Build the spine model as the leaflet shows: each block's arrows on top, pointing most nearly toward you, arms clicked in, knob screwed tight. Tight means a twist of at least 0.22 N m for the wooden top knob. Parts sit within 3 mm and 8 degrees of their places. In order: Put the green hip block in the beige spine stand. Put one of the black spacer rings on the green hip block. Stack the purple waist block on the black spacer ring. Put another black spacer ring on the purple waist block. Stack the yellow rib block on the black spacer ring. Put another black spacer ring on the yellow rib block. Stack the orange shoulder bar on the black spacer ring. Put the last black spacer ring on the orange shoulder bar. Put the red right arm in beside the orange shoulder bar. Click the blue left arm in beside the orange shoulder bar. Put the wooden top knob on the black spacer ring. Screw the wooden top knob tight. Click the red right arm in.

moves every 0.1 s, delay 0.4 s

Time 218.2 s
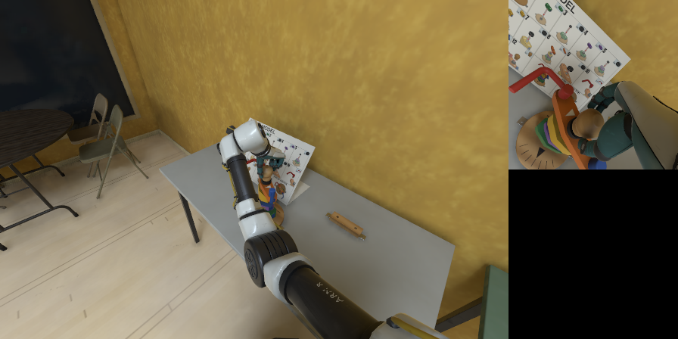C538 R513616392500600499559501581048t515515624i524578625m506578625r490541561l478540555e510602303

R499498499500446501500l500500502
R499498498500447501500r500499501
R499498498500447501500l501500501
R500498499499446501500
R500497499499447501500l501499501
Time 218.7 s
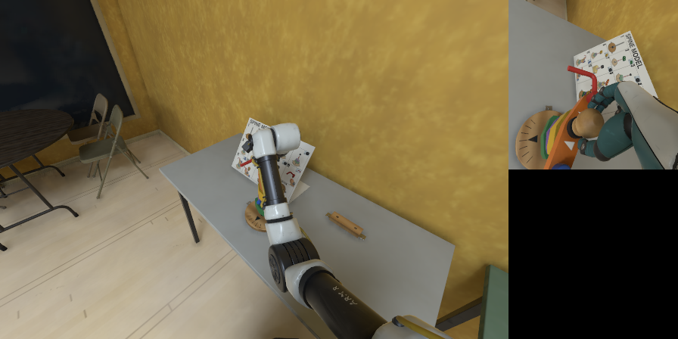C538 R513616393501600500469501595048t515515624i524578625m507578625r490541565l478540558e523610303

R500497499499453501500
R499497498499461501500t500505500i500495500m500495500
R499498498500477500500
R499497498500493500500t500505500i500495500m500495500
R500498497500513500500t500499500i500501500m500495500
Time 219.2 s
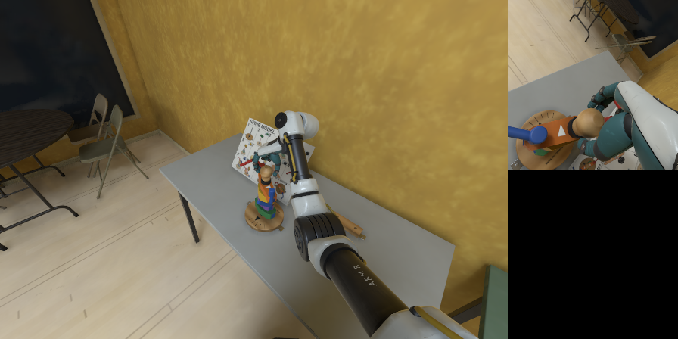C538 R513616392501600500405501532048t515515624i524578625m507578625r490540566l479539559e537599313

R500498498500530500500t500507499i499497500m500497499r500500499l500500499
R500499498500543500500t501515497i499493499m499494498r500500497l500500497
R500499499500550500500t502521495i499490498m499490496
R500499499500553500500t502519496r500500497l501500497
R499499499500553499500t502519496i499489498m500488497r500500497
